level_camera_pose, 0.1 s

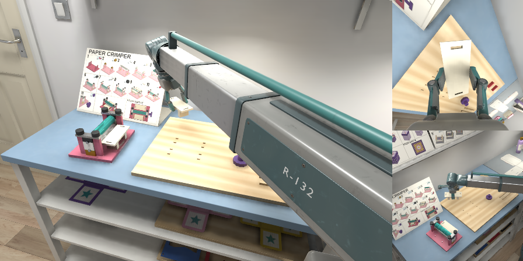R -51 393 849, 29 94 17, 78 -33 53, 50. Base. Camera 529, 3 52 85, 100 -5 0
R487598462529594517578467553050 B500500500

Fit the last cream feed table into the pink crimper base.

R470596457532594514585465540040
